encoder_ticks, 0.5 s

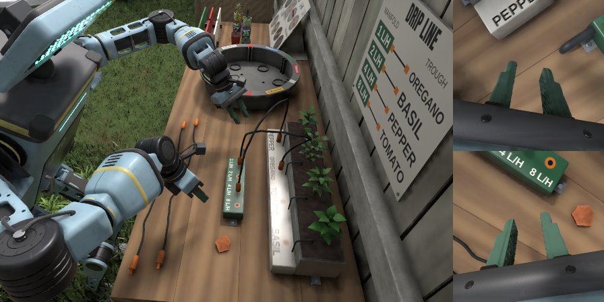R joints 136 41 -106 118 -107 66 37, 529 -131 98, 43 14 -89, 67 -71 21, 30. L joints 128 46 -98 100 -103 60 11, 632 204 107, 48 -19 -85, -68 -69 -23, 30. Torso joints 360. Base. Camera 626 -629 771, -4 71 -71, 100 7 2
3592,2510,844,3396,834,2802,2470,30,3506,2571,929,3181,872,2735,2168,30,360,0,0,2048

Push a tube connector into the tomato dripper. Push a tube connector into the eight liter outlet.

3659,2436,785,3332,1044,3014,2162,30,3587,2496,865,3218,979,3032,1982,30,361,0,0,2048
